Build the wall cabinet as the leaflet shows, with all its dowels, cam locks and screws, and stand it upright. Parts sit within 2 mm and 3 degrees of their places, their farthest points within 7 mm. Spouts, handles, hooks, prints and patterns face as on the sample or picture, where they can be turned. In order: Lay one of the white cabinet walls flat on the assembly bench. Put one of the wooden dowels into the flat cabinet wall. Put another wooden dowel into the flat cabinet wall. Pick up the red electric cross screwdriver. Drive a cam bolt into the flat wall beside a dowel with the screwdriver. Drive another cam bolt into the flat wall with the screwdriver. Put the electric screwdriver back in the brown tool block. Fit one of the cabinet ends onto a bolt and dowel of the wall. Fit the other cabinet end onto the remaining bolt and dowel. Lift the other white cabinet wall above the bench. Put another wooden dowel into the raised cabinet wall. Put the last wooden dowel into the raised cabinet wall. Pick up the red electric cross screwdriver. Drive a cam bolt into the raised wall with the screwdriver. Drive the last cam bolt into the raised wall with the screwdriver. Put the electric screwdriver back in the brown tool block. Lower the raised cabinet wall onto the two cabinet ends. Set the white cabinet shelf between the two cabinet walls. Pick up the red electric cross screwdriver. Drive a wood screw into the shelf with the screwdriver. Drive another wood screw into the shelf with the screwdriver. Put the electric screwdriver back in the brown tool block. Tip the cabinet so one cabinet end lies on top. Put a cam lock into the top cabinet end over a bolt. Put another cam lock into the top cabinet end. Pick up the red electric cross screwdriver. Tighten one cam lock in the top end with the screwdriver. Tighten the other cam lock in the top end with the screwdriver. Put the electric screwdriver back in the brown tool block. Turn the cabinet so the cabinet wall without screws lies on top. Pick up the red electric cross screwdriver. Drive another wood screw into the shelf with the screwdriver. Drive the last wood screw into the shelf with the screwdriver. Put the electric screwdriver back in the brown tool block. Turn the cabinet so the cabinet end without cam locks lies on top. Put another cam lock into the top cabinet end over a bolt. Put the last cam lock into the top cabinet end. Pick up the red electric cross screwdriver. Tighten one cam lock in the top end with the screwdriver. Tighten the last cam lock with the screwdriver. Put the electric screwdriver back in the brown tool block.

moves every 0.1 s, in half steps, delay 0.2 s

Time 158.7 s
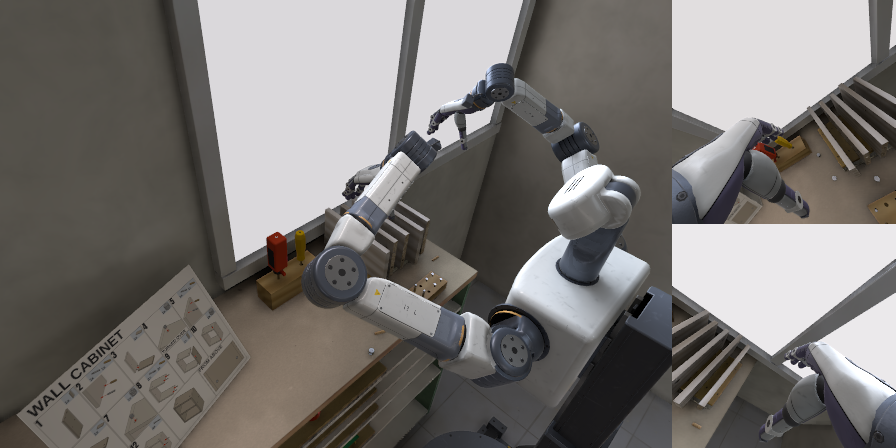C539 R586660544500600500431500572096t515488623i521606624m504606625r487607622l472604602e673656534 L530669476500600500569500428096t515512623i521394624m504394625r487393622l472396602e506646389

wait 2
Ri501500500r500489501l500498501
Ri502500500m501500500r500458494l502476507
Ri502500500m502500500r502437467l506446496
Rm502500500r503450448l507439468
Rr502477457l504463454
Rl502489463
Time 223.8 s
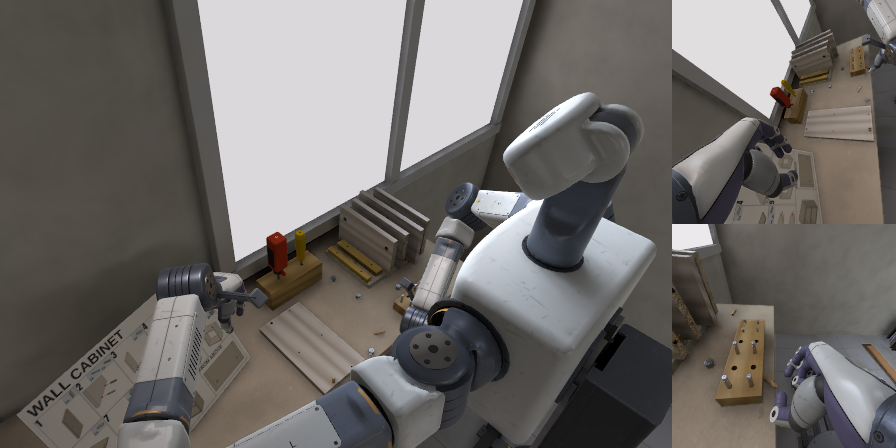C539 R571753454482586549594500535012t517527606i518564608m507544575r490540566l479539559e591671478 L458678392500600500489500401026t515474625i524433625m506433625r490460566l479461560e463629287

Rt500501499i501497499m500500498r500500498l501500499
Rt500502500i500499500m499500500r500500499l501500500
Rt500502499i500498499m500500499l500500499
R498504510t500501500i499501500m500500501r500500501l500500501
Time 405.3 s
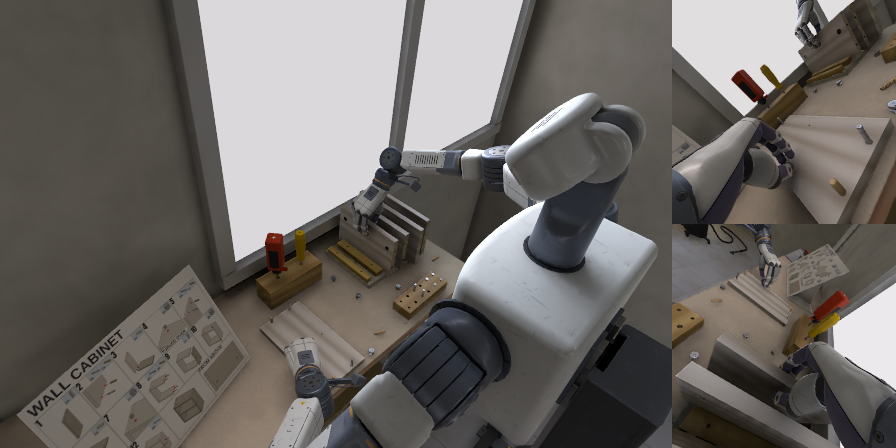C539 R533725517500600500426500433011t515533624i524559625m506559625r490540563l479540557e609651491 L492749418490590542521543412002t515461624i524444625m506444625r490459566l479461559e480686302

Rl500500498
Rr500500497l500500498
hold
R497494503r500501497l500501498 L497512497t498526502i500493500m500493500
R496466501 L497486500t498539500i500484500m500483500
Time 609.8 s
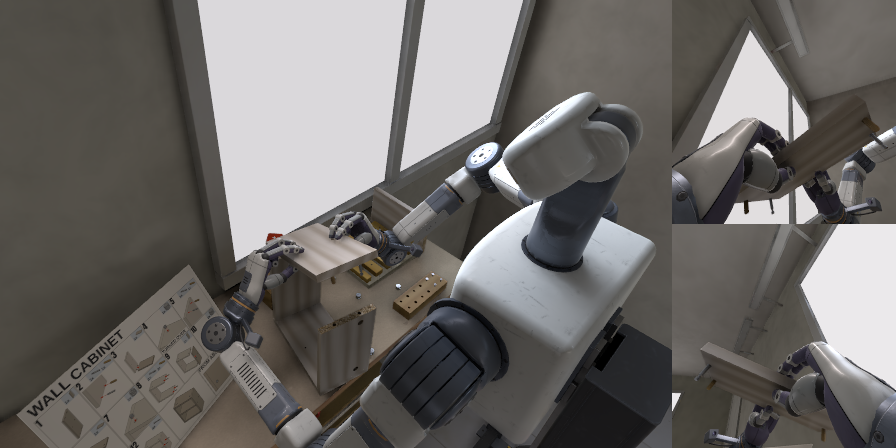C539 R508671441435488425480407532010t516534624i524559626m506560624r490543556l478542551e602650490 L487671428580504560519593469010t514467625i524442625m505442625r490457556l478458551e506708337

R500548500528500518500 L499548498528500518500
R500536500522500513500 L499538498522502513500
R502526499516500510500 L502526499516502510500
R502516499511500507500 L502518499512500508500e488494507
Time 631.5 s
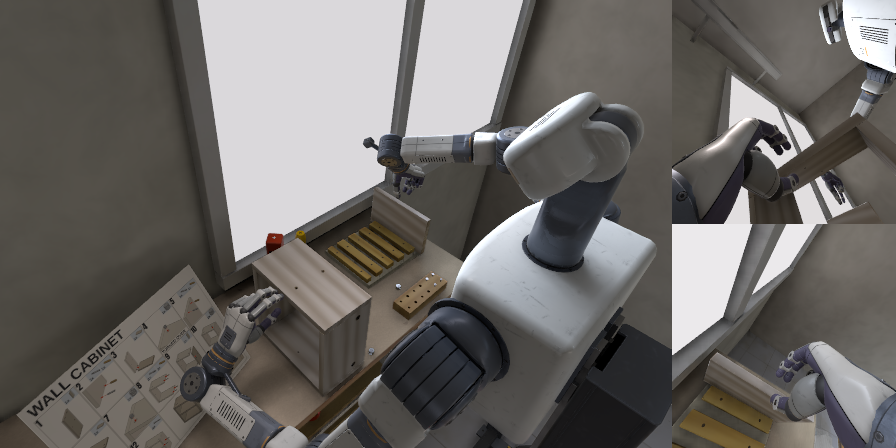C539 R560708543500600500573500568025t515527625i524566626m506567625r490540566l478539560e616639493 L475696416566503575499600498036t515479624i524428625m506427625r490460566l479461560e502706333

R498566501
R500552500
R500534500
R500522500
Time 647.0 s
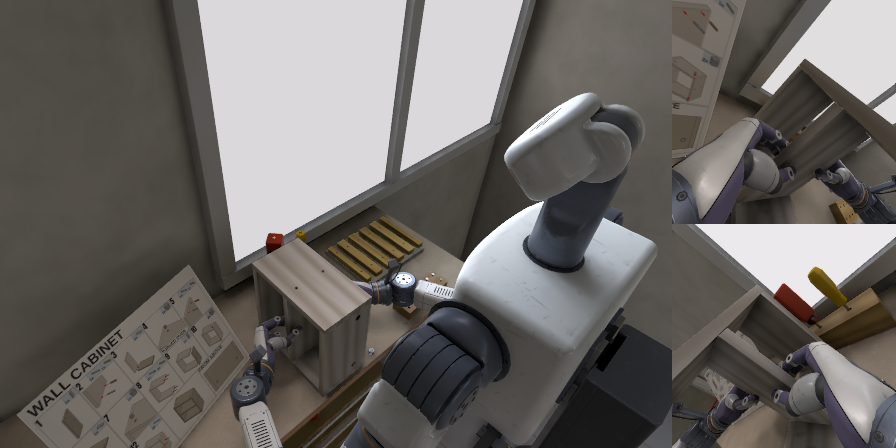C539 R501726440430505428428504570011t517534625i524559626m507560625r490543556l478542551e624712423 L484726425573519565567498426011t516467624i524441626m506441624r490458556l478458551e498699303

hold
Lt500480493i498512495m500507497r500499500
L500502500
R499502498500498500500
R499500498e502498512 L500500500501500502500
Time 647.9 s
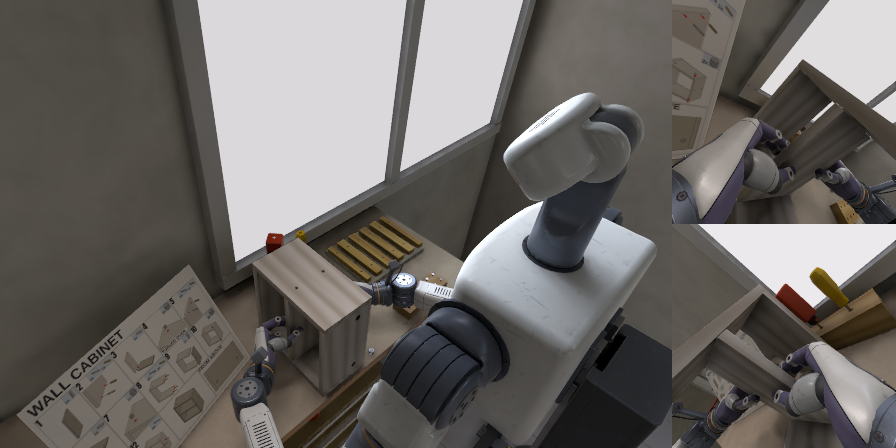C539 R501725440431505428428502569010t516534624i524559626m507560625r490543556l478542551e625712423 L484726424573519566567500426011t515467624i524442625m506441624r490457556l478458551e500700303

R499500498e501500507
Re500500503
hold
R498502501 L498502501
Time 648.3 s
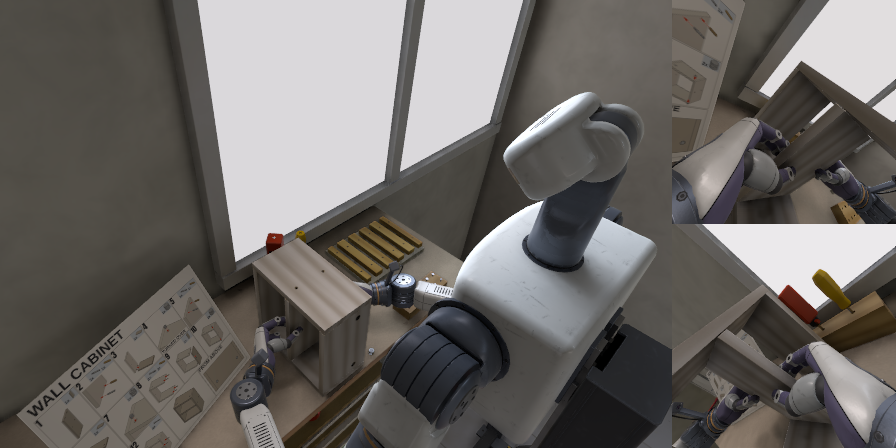C539 R501725440431505428428499569010t516534624i524559626m507560626r490543556l478542551e625711425 L484726424572519566567502426011t515467624i524442625m506441624r490457556l478458551e501700303

R499504498 L498504501
R499504498
L500504500
hold
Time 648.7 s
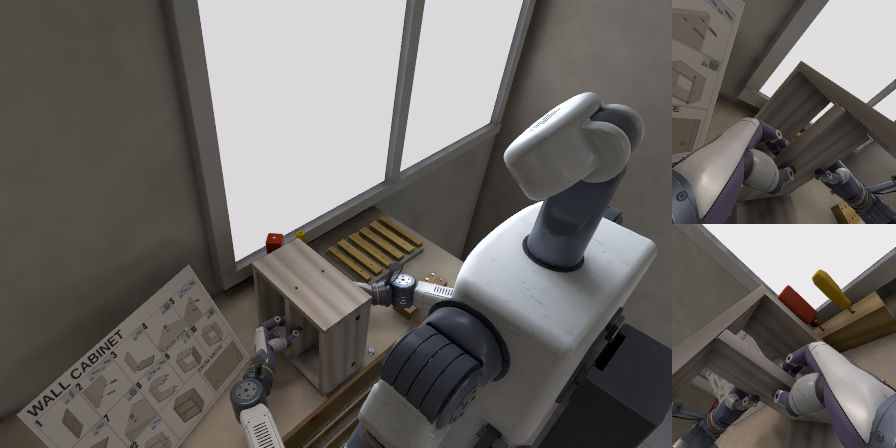C539 R501725440431505428428499569010t516534624i524559626m507560626r490543556l478542551e625711424 L484726424572519566567502426011t515467624i524442625m506441624r490457556l478458551e501701303

hold
R498500501500500500500
hold
hold
R499500498
R500500500500500500500
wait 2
R497500500
hold
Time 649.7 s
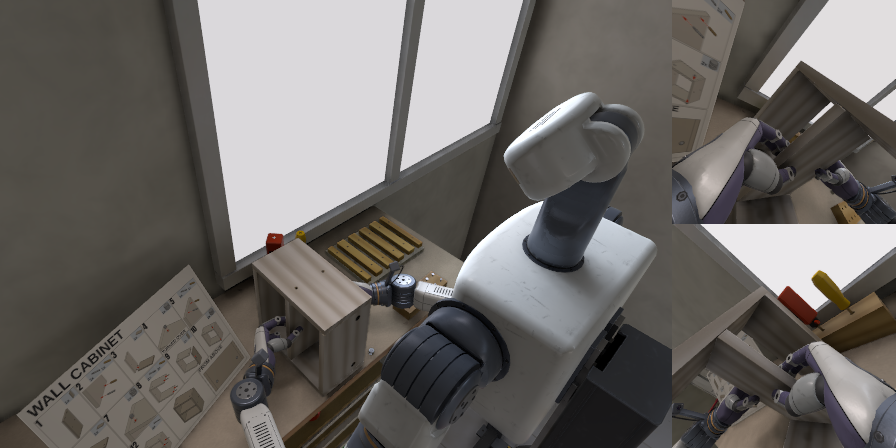C539 R501725440430504428428499570010t516534624i524559626m507560626r490543556l478542551e625712424 L484726424572519566567502426011t516467624i524442625m506441625r490457556l478458551e501701303

R499502498t501512496i498494498m499495498
R500502497502498499500t501500500i500499500m500499500 L499506498
R500504497t500498500i500502500m500502500 L499508498
Rt500496500i500504500m500504500
R499502498t499491499i500511499m500510499r500499502l500499501 L497510500
R497500500t499489499i500513499m500513499r500500504l501497503 L497512500
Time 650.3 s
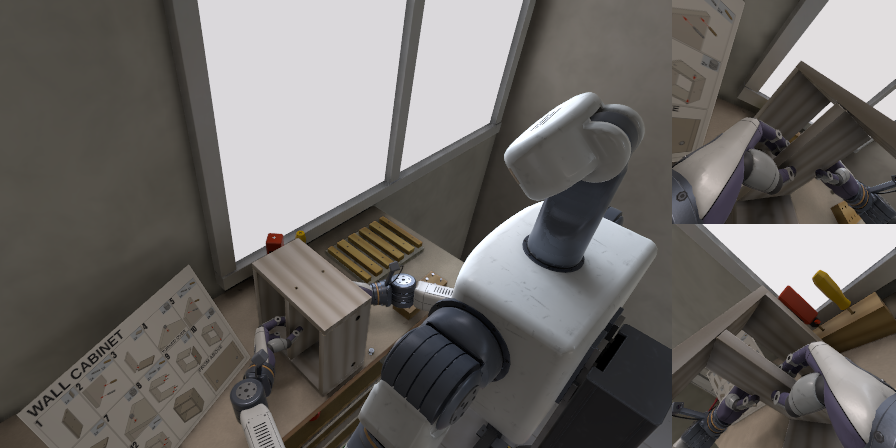C539 R501726440431505428428499569014t516532625i524560626m507561626r490543556l478542551e625711424 L484726424573519566567502426011t516467624i524442625m506441625r490457556l478458551e501701304

R505498509t499492500i500509500m500508500r500499504l500499504
R519498523i499503500l500499503 L499512498
R535498539t500499500r500497504l500501504
R545498548r500498504 Lt498480492
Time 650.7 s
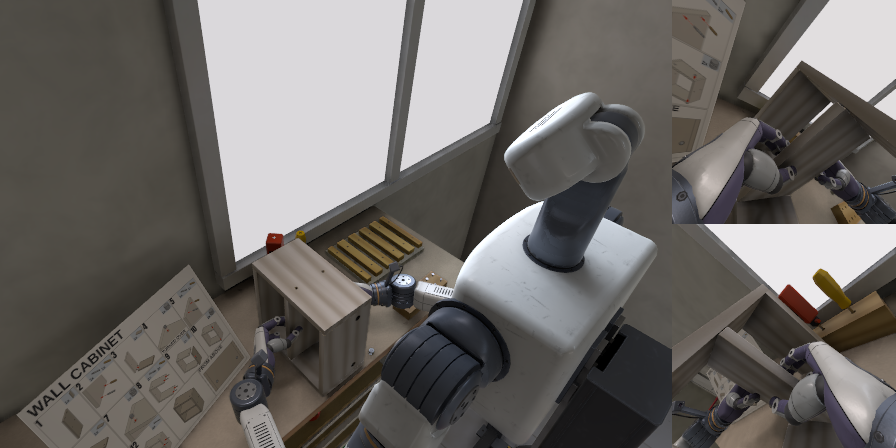C539 R501726440431505428428499569036t515522624i524573625m507573625r490542560l478540554e625711425 L484726424573518566567503426011t517467624i525441625m506441625r490457556l478458551e502701304

R541498546i500499500
R532498536r500500502l500500501
R518498522r500500502
R507500512l500499501
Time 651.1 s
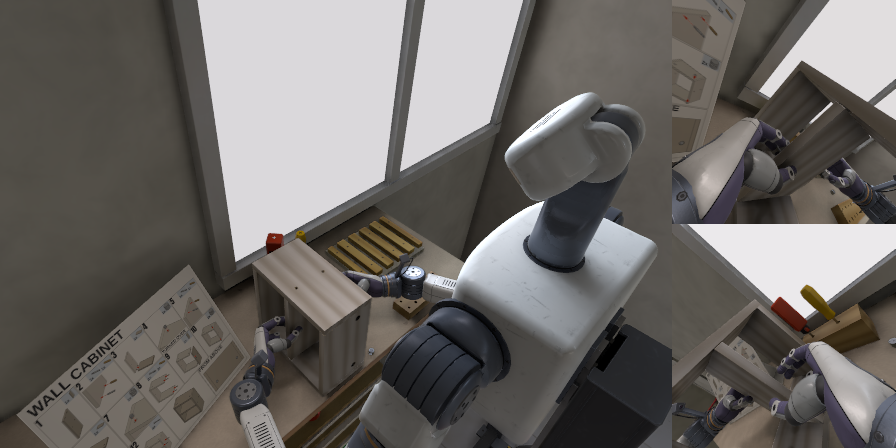C539 R509725448431505428428499569037t515521624i523573625m507573625r490540564l478541557e630710427 L484726424573518566567503426011t517467624i525441625m507441625r490457556l478458551e502701304

hold
hold
Rl501500501
hold
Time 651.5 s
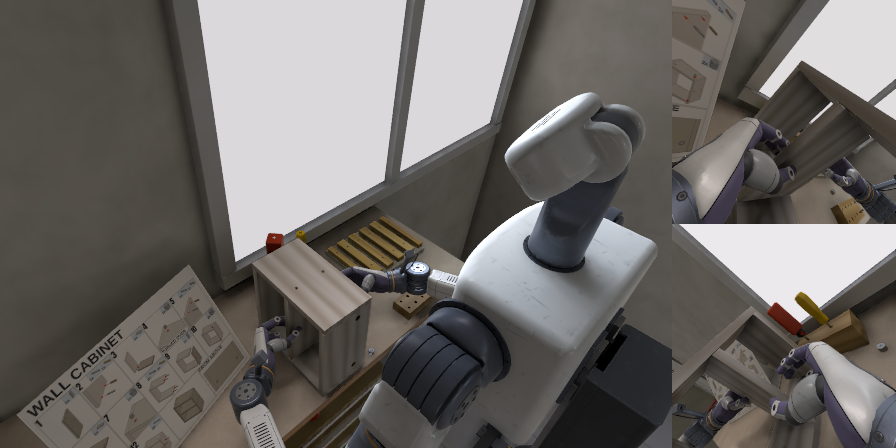C539 R512725451431505428428499569036t515521624i524572625m507573625r490540566l478540559e632710428 L484726424573518566567503426011t517467624i525441625m507441625r490457556l478458551e502701304

Rl501499501
hold
R496502501 Lt497480493
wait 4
Rt500497501i500505501m499502500r500500501
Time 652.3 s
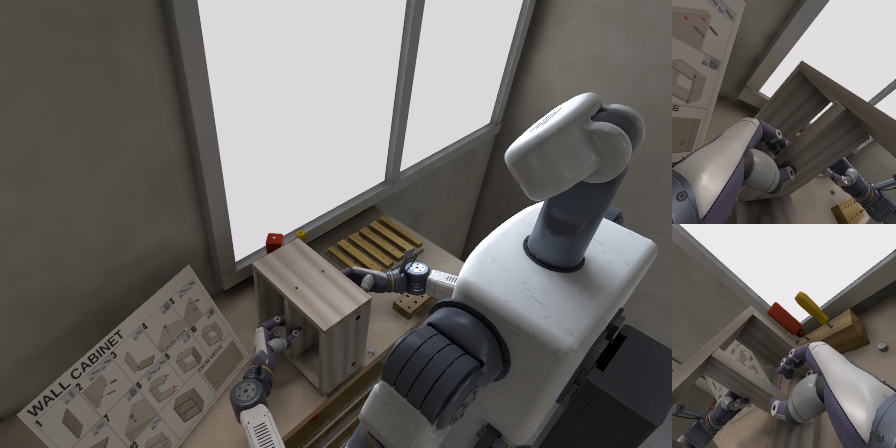C539 R512725451431505428428499569036t515521624i524572625m507573625r490540566l479539560e631710428 L484726424573518566567503426011t517467624i525441625m507441625r490457556l478458551e502701304

Rt500487502i499516502m499510501r500498511l500499504
Rt500476501i498525501m499522502r498513541l501501526
Rt500472498i498524498m498526500r495544553l497524546
Rt500479497i498517497m498523499r497568539l492558539
Rm499513498r500548515l491560517
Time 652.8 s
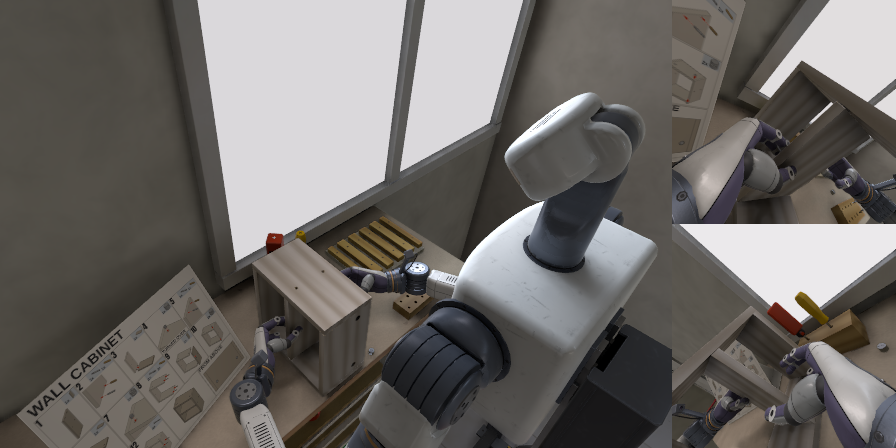C539 R512725451431505428428499569073t515503626i522593627m506589627r489542595l481537577e631710428 L484726424573518566567503426011t517467624i525441625m507441625r490457556l478458551e502701304

Ri500504499r502526500l497536498 Lt496480492
Rr501509498l501513495
R498498504t500505501i500495501m500495500r500497499l501495502
R497482521510496494500t500512501i500488501m500488500r500490499l500493503
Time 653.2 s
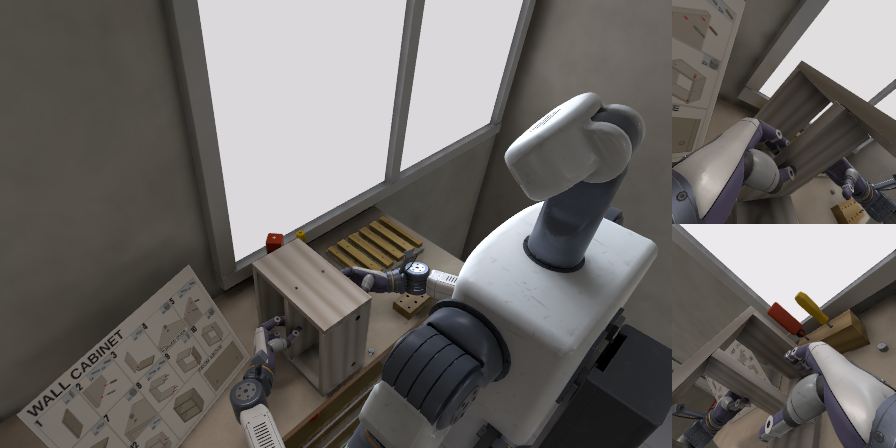C539 R512725451431505428428499569096t515488623i521606624m504606625r488602622l472597606e631710428 L484726424573518566567503426011t516467624i525441625m507441625r490457556l478458551e502701304

R495462541524492488500t500516501i500486501m500488500r500488500l500490504
R494448555533490486500t500513500i500489500m500488500r500488500l500496501
R493446558534490485500t500502500i500501500m500499500r500495500l500501500
R493444558536488483500t500507500i500496500m500497500r500495500l500499500e506448604
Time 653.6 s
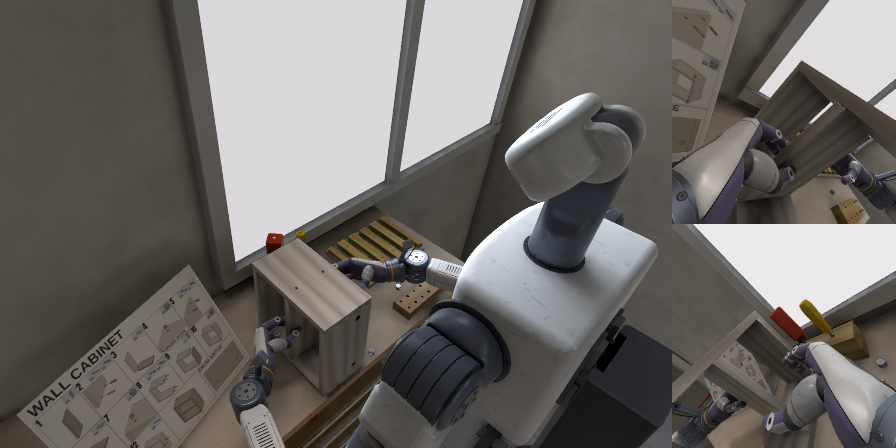C539 R511721456434516427425496566077t515502624i521592626m504594625r488593621l472590609e633708435 L484726424573518566567503426011t516467624i525441625m507441625r490457556l478458551e502701304

R492446556536488483500t500504500m500495500
R492446556536488483500i500497500m500495500
R492446556536488483500i500497500m500495500
R491446555534488482500t500508500i500496500m500499500
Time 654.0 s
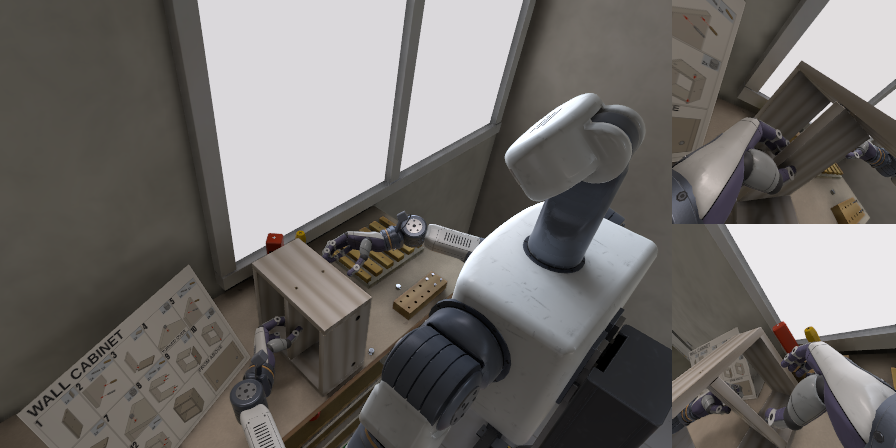C539 R511711467443540428420489558065t515508624i521587626m504588625r488587622l473585610e634698454 L484726424573518566567503426011t516467624i525441625m507441625r490457556l478458551e502701304

R488448551536488483500t500500501i500498500m500498500
R480454545536488483500t500499500
R471460534536488483500
R460468523536490483500
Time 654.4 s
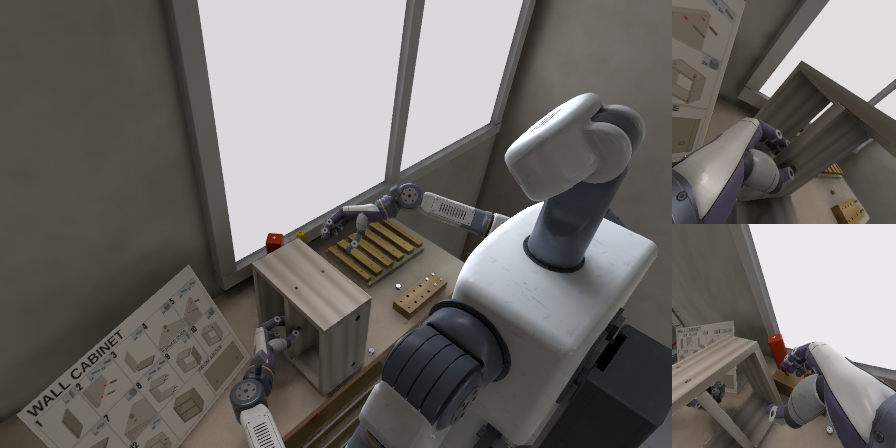C539 R509701477454562437414486548059t515511625i521585626m504586625r488586622l473584611e630688468 L484726424573518566567503426011t516467624i525441625m507441625r490457556l478458551e502701304

R449476514534490485500t500499500
R437486503534488485500
R428492495536488483500
R423496489536488483500 Lt495480493m500507498
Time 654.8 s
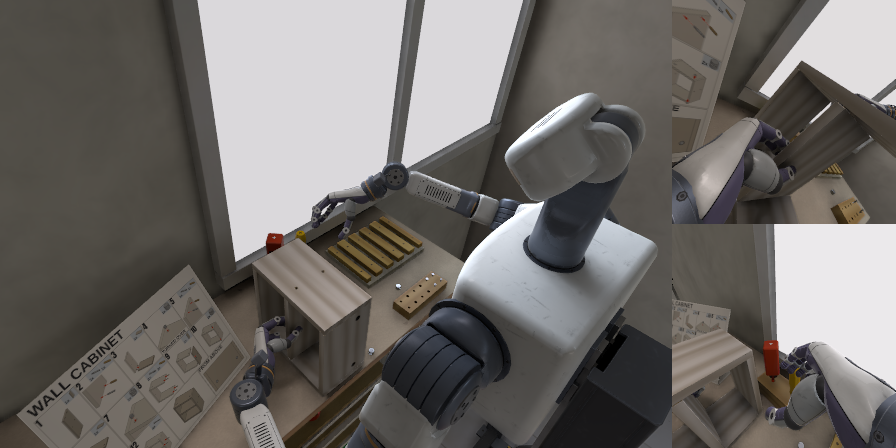C539 R502696482466580451409485538062t515508624i521585626m504585626r488586622l473584611e620680476 L484726424573518566567503426011t516467624i525441625m507441625r490457556l478458551e502701304

R420496488536488483500
R420498486536488483500
R420498486536490483500
R420500486536490483500
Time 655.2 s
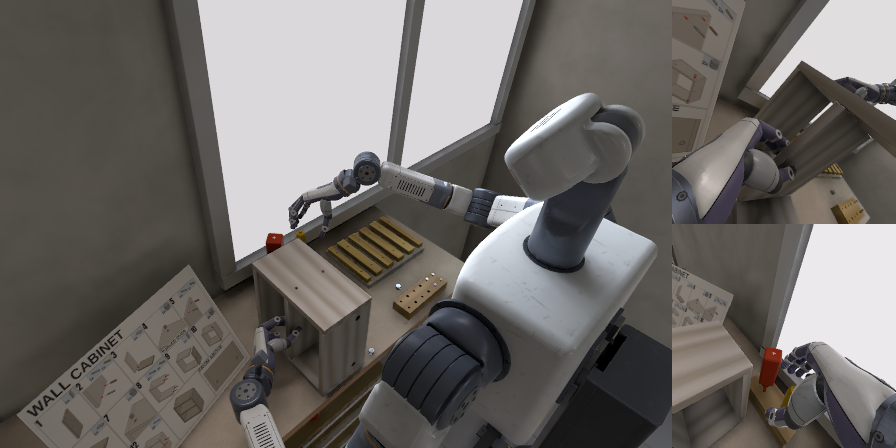C539 R488695480480593469404488527062t515508625i521585626m504585626r488586622l473584611e602674479 L484726424573518566567503426011t516467624i525441625m507441625r490457556l478458551e502701304

R422500487534488485500
R430500488531490487500
R441500489527492488500
R466500494518496493500
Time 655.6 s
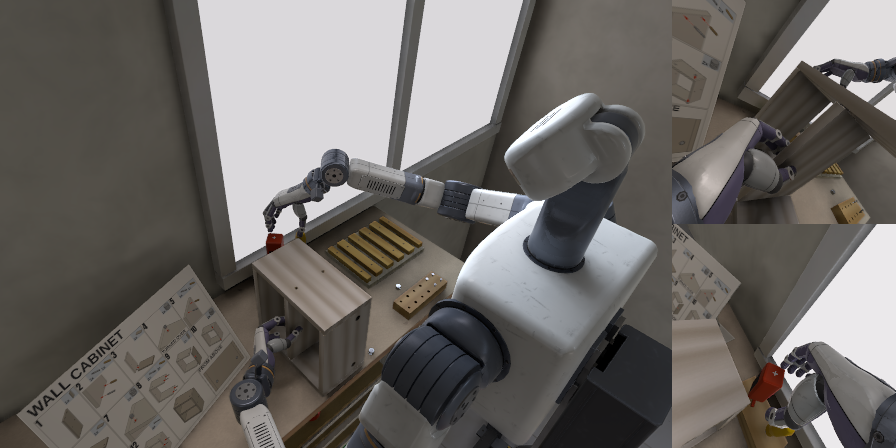C539 R473695478492599491402494517062t515508625i521585626m504585626r488586622l473584611e583667477 L484726424573518566567503426011t516467624i525441625m507441625r490457556l478458551e501701304

R486500499
hold
hold
R496534498499500498500
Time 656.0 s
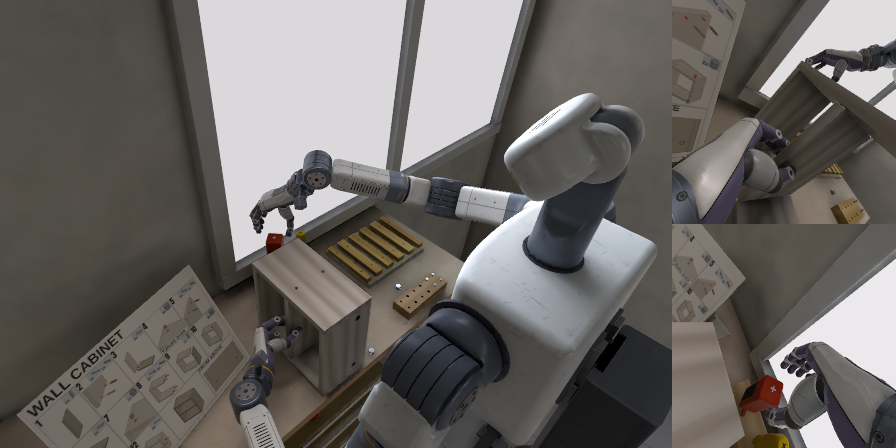C539 R468695478497600501401496514062t515508625i521585626m504585626r488586622l473584611e574663474 L484726424573518566567503426011t516467624i525441626m507441625r490457556l478458551e501701304

R495566497500500497500
R495590497
R496588501502500499500e503528485
R497576500e503522487
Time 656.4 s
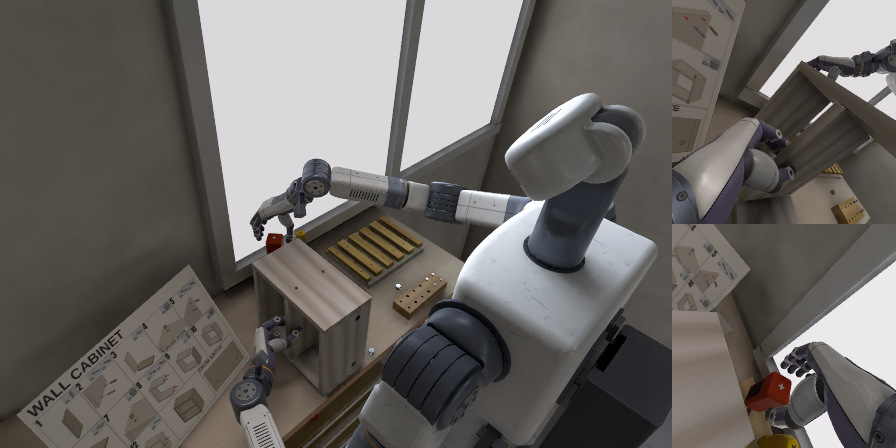C539 R467703477498600501401497514062t515508625i521585626m504585626r488586622l473584611e574665472 L484726424573518566567503426011t516467624i525441626m507441625r490457556l478458551e501701304

R498554501
R498534501
R498524501
R498520501
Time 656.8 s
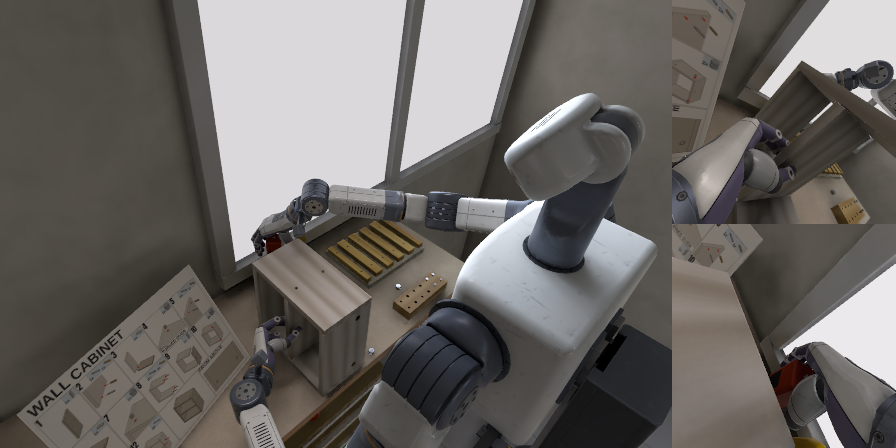C539 R467716477498600502401498514062t515508625i521585626m504585626r488586622l473584611e574669470 L484726424573518566567503426011t516467624i525441626m507441625r490457556l478458551e501701304

R498518501
hold
hold
hold
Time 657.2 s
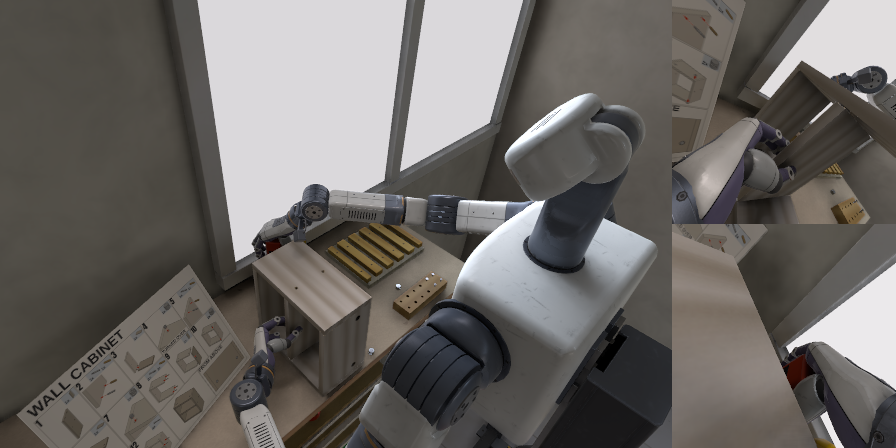C539 R467719477498600502401498514062t515508625i521585626m504585626r488586622l473584611e574671469 L484726424573518566567503426011t516467624i525441626m507441625r490457556l478458551e501701304

Ri500496500m500495500r500495500l499502499
Rl499502499
R498504501i500496500m500495500r500495500l499502499
Ri500496500m500495500r500495500l499503498
Ri500495500m499495500r500495500l499503498
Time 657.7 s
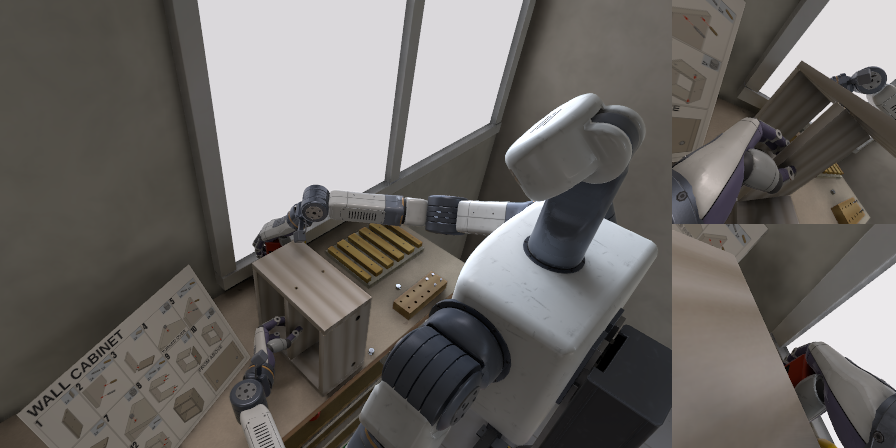C539 R467719477498600502401497514058t515508625i521582626m505581626r488582622l473583611e574671469 L484726424573518566567503426011t516467624i525441626m507441625r490457556l478458551e501701304

Ri500495500m499495500r500495500l499507498
Ri500494500m500495500r500495500l499508498
Ri500494500m500494500r500495500
Ri500494500m500494500r500495500
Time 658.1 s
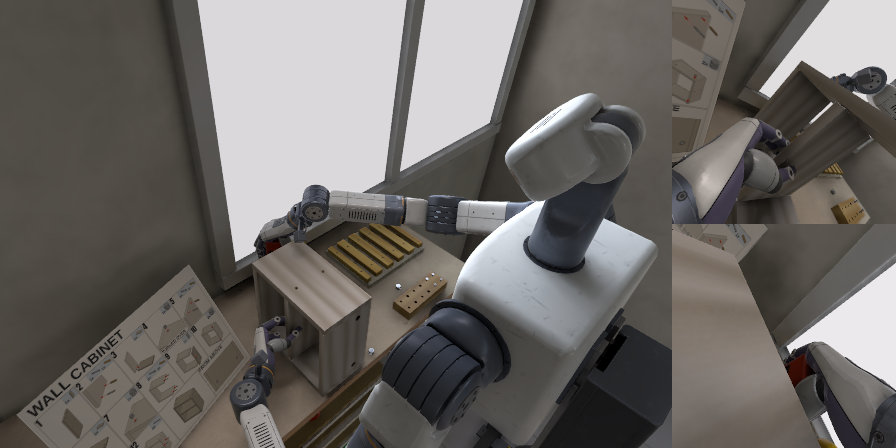C539 R467719477498600502401497514052t515508625i521576626m504575626r488576622l473584611e574671469 L484726424573518566567503426011t516467624i525441626m507441625r490457556l478458551e501701304

Ri500494500m500500499r500495500
Rt500501500i500498500m500498499r500494500
Rt501515499i500492498m500495498r500494500
Rt502529496i499486496m500490498l500499500
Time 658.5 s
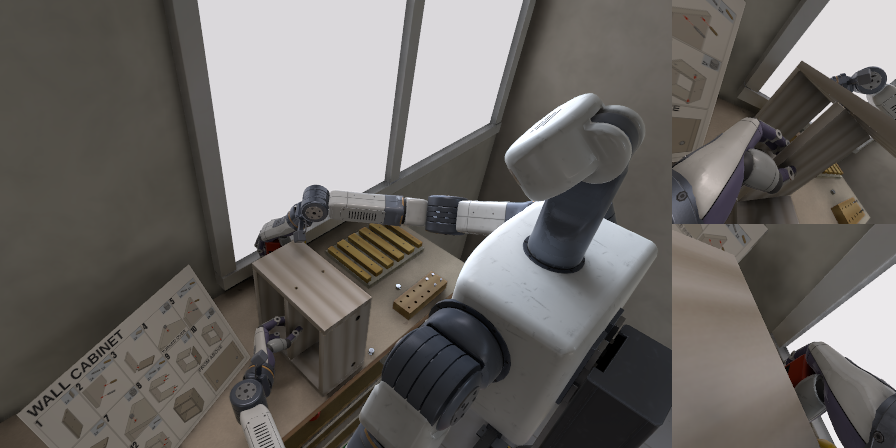C539 R467719477497600502401497514049t515508625i521571626m504573626r488570622l472590609e574671469 L484726424573518566567503426011t516467624i525441626m507441625r490457556l478458551e501701304

Rt503537491i499480493m501488496r500494498
Rt502528493i499479493m501487496r500492497l500498501 Lt495480492i497512496m499508496
Rt502531491i500474492m501483495l500497501
Rr501494498
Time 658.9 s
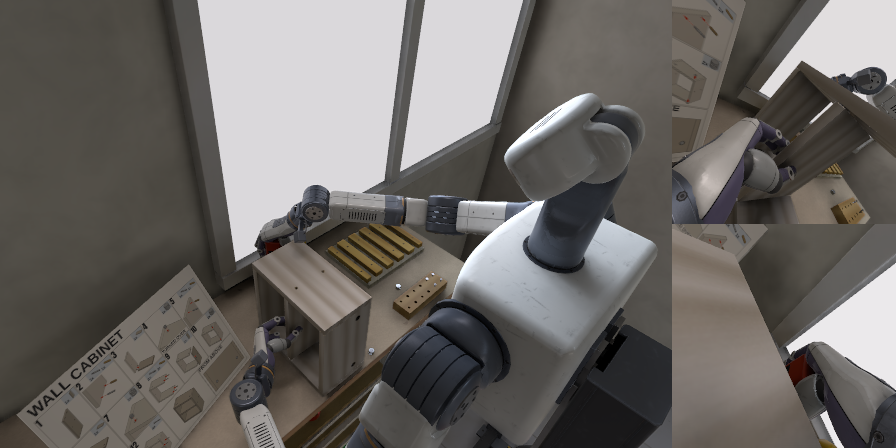C539 R467719477497600502401497514036t516519624i521569625m504571625r487566622l472589609e574671469 L484726424573518566567503426011t516467624i525441626m507441625r490457556l478458551e501701304

Rm500483495r501496499l501499500
hold
R500502500
R500492500
R500480500
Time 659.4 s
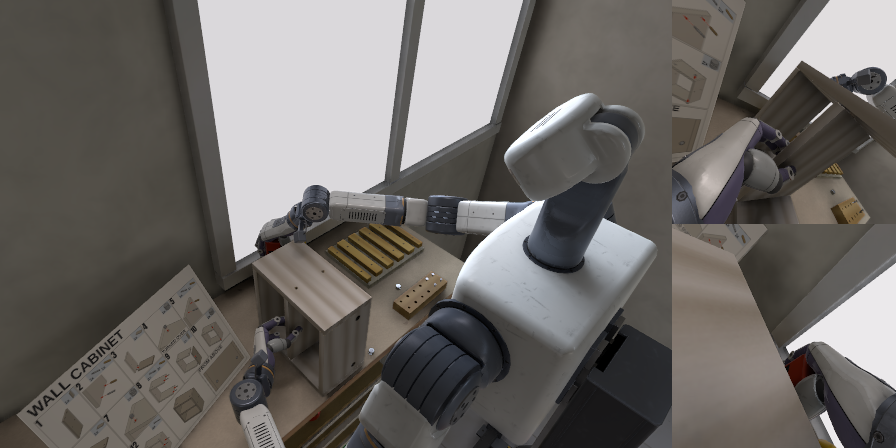C539 R467719477497600502401496514036t516518624i523568626m504570626r488562620l473587610e574671469 L484726424573518566567503426011t516466624i525441626m507441625r490457556l478458551e501701304

R498466501
R498456501t501532490r500498500l500499500
R499452498
R497452500
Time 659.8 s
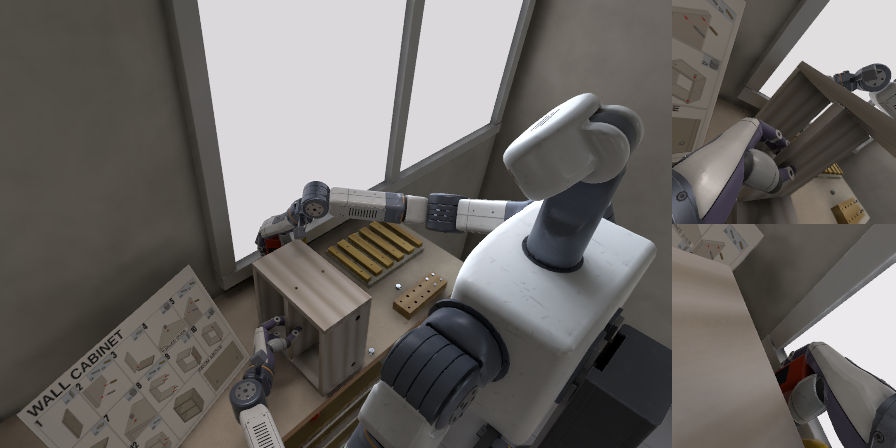C539 R467716477497600502401497514036t516518624i523568626m504569626r488562620l473587610e575670469 L484726424573518566567503426011t516466624i525441626m507441625r490457556l478458551e501701304

R498450501
R501448502
R517440502499494498500
R538442502499488498500
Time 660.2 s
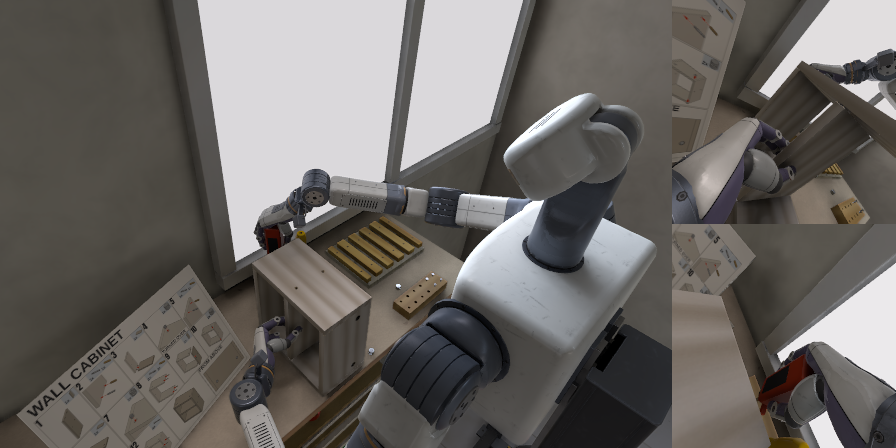C539 R467706477497600502401497514036t516518624i523568626m504569626r487562621l473586610e574667471 L484726424573518566567503426011t516466624i525441626m507441625r490457556l478458551e501701304

R573460507499476498500
R600486508499468498500e596506543
R619504508499464498500e613512541
R623508507497462500500e616510533
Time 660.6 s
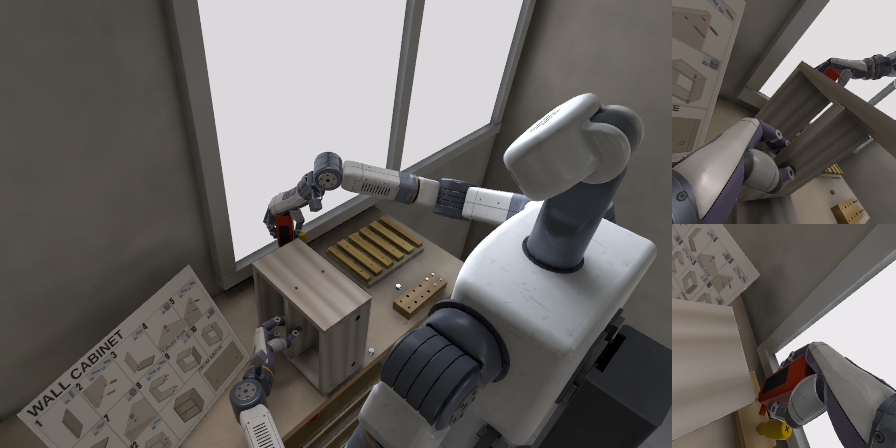C539 R477697478498600501400498503036t516517624i523567626m504569626r488561621l473586610e580665476 L484726424573518566567503426011t516466624i525441626m507441625r490457556l478458551e502701304

R622508505497462500500e615508526
R620508507497460500500e613500520
R620508507497460500500
R620506509497462500500
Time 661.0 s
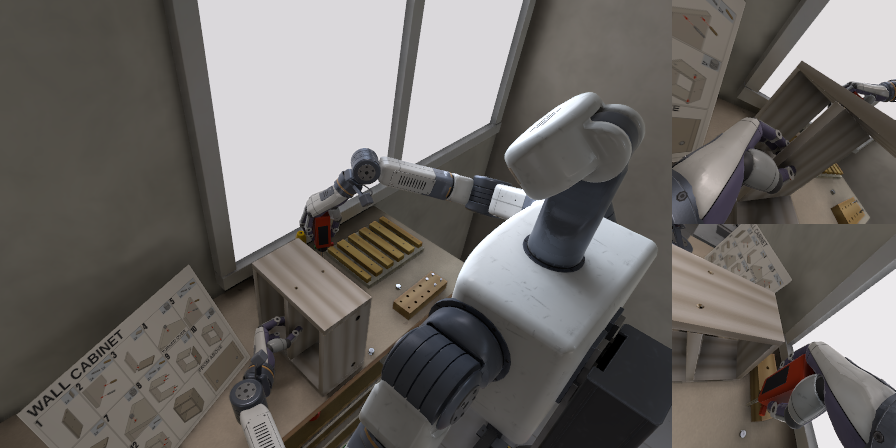C539 R501698479497600500402497478036t516517624i523567626m504569626r488561621l473586610e602667483 L484726424573518566567503426011t516466624i525441626m507441625r490457556l478458551e502701304

R620508507497462500500
R620508507497462500500
R620508507497462500500
R619506508497462500500
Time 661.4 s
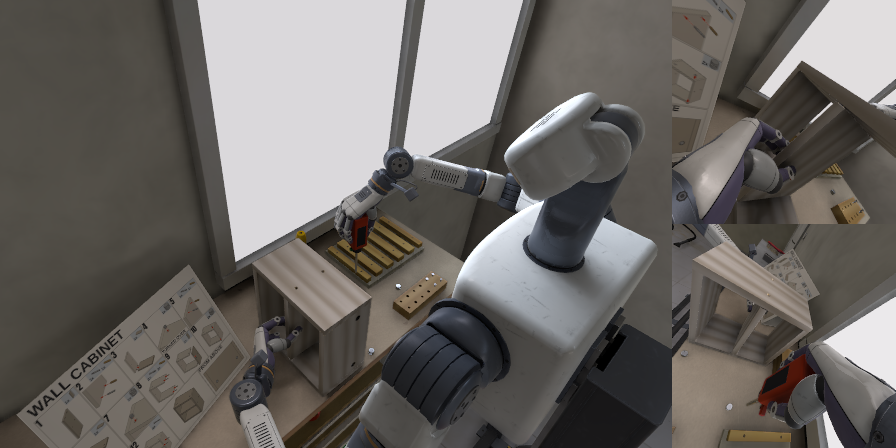C539 R525699480497600498411496454036t516517624i523567626m504569626r488561621l473586610e623666485 L484726424573518566567503426011t516466624i525441626m507441625r490457556l478458551e502701304

R621506508497462500500
R621508508497462500500t500534491i497476491m501484494r501498500
R621508508499462498500
R619508508499462498500
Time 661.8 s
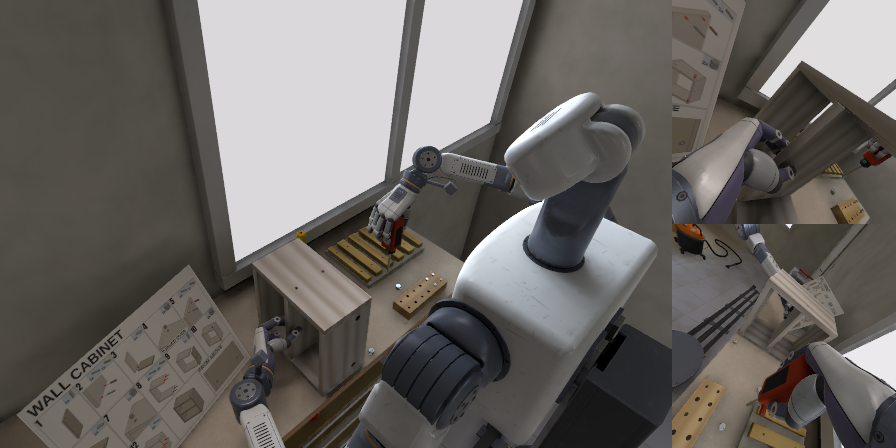C539 R548701481497600496426495433036t516517624i523567626m504569626r488561621l473586610e642662483 L484726424573518566567503426011t516466624i525441626m507441625r490457556l478458551e502701304

R619506508497462500500
R614508506497464500500
R589512507497472500500
R559518505499480498500
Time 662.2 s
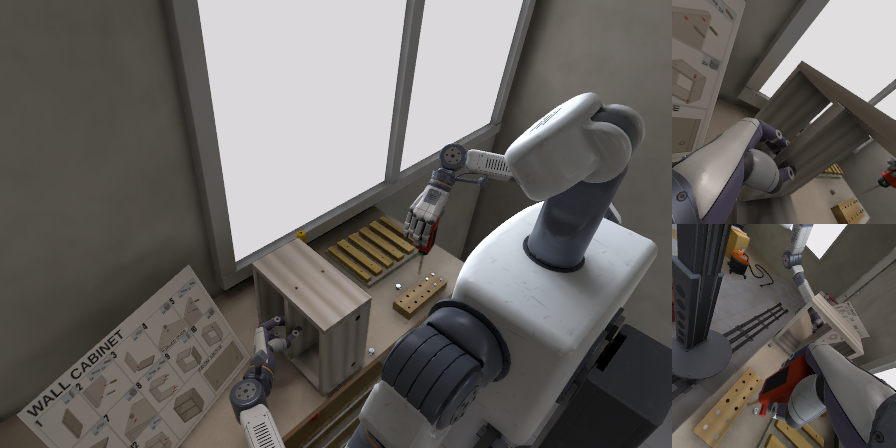C539 R572702482498600495445494416036t515517624i521567626m504569626r488561621l473586610e657654480 L484726424573518566567503426011t516466624i525441626m507441625r490457556l478458551e502701304

R527514504
hold
R498500501500500500500
hold
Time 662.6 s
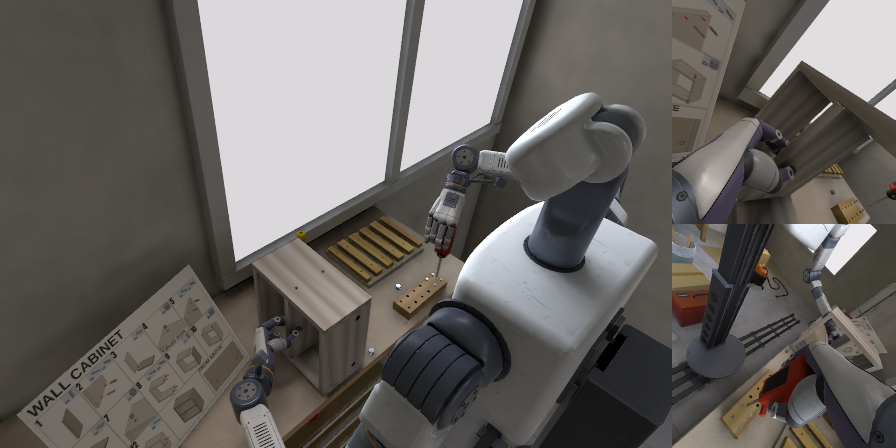C539 R583705483498600494456494411036t515517624i521567626m504569626r488561621l473586610e664649477 L484726424573518566567503426011t516466624i525441626m507441625r490457556l478458551e502701304

hold
R497508497
R498518494
R498522494
R497518497
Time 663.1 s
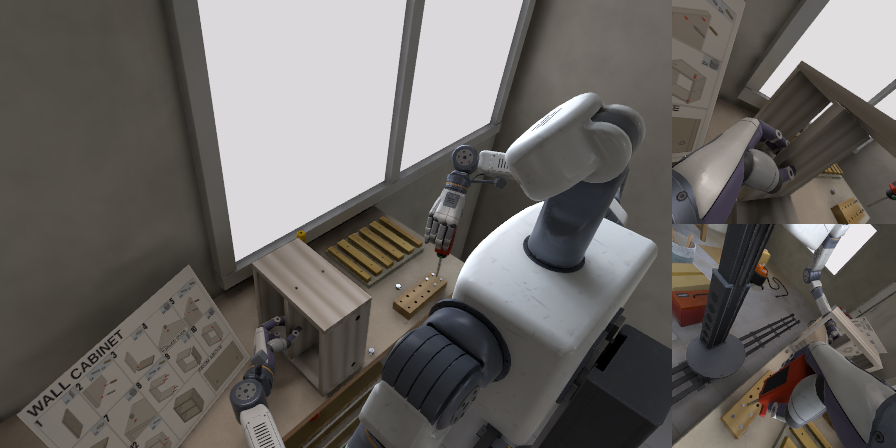C539 R583705483498600494456494411036t515517624i521567626m504569626r488561621l473586610e664649477 L484726424573518566567503426011t516466624i525441626m507441625r490457556l478458551e502701304

R497514500
R498510501
R498506501
hold
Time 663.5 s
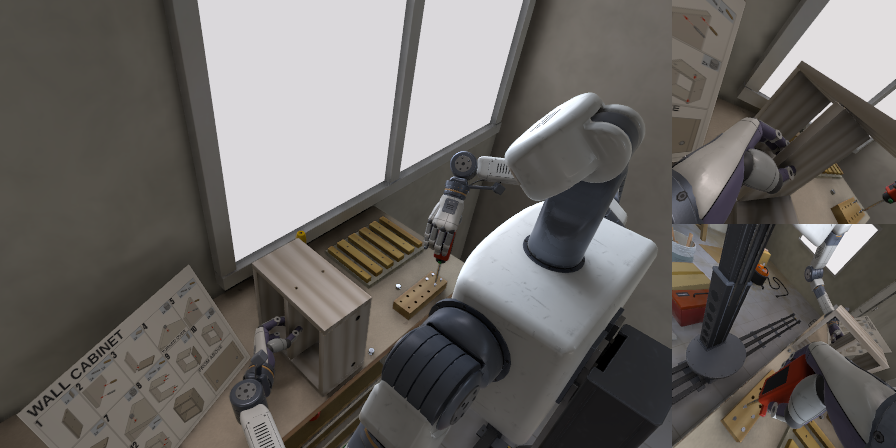C539 R583709482498600494456494411036t515517624i521567626m504569626r488561621l473586610e664650477 L484726424573518566567503426011t516466624i525441626m507441625r490457556l478458551e502701304

R498502501
R498500501
hold
hold
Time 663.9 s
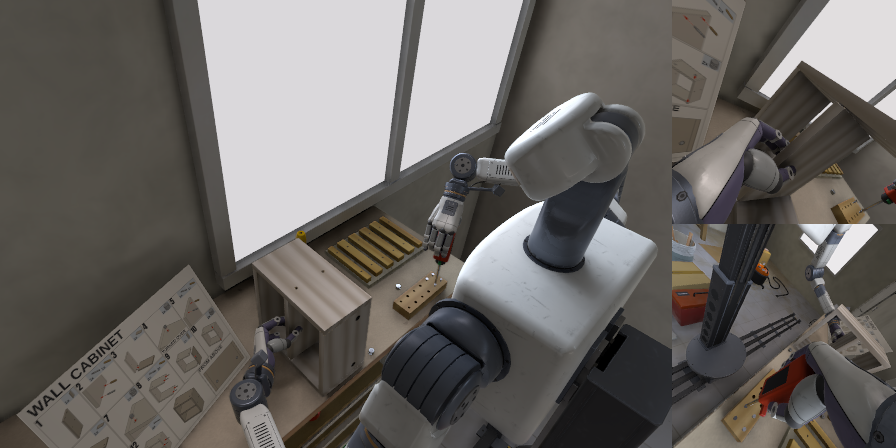C539 R583710482498600494456494411036t515517624i521567626m504569626r488561621l473586610e664651477 L484726424573518566567503426011t516466624i525441626m507441625r490457556l478458551e502701304

hold
R498500501
hold
R498502501
R497504500
R498504501
R498504501
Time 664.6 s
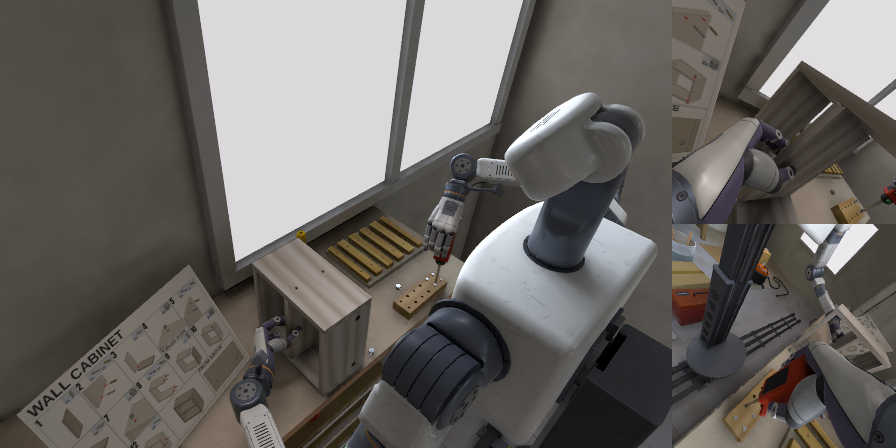C539 R583711482498600494456494411036t515517624i521567626m504569626r488561621l473586610e664651477 L484726424573518566567503426011t516466624i525441626m507441625r490457556l478458551e502701304

R500506503
R500508503
hold
hold
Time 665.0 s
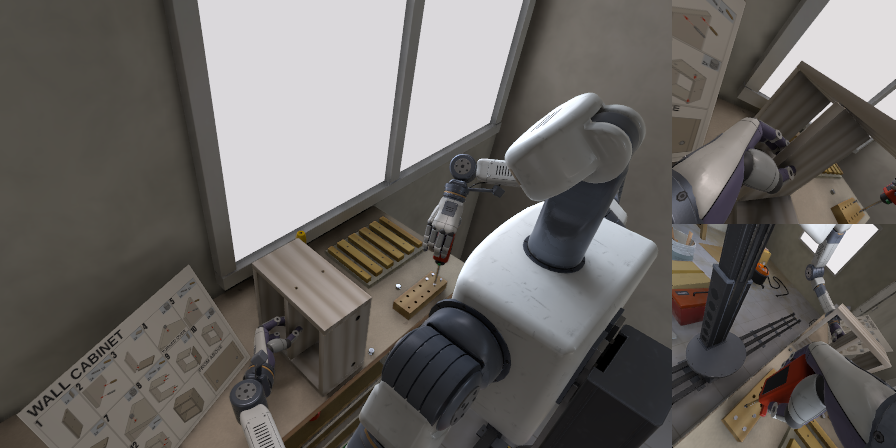C539 R583711482498600494456494411036t515517624i521567626m504569626r488561621l473586610e663651477 L484726424573518566567503426011t516466624i525441626m507441625r490457556l478458551e502701304

hold
R497506503
hold
hold
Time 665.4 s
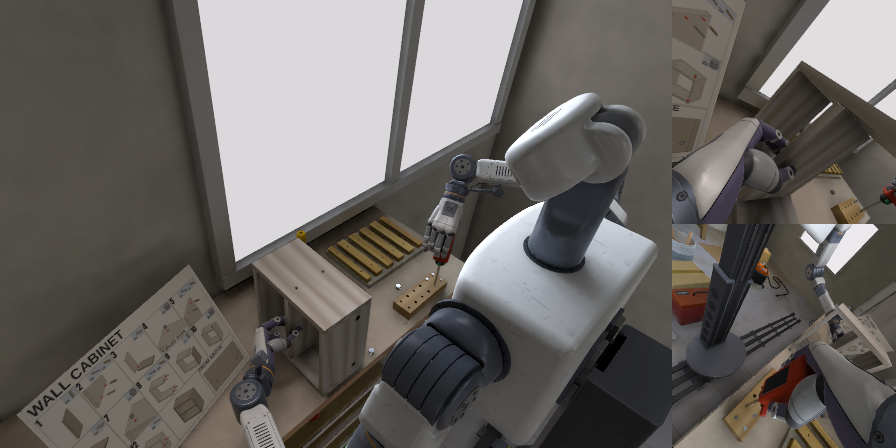C539 R583711482498600494456494411036t515517624i521567626m504569626r488561621l473586610e663651477 L484726424573518566567503426011t516466624i525441626m507441625r490457556l478458551e502701304

hold
R498504501
R498502501
R498500501
